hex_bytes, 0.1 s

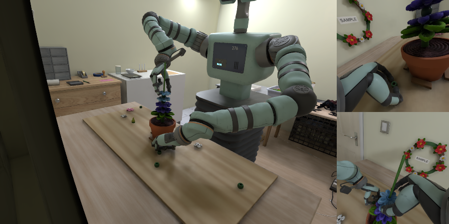R -8 183 658, 35 87 -35, -71 -1 -71, 27, tips 12 12 105, 13 66 105, 6 38 53. L 3 376 568, -4 87 49, 100 0 8, 10, tips 14 -24 91, 15 -55 92, 5 -37 63. Camera 1207, 2 37 93, 100 -5 0

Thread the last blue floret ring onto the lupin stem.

7EB7FE7F0800800800A487FF7EE8017F981E802800800800800800800800800800ED28008008007FF81C800800800800
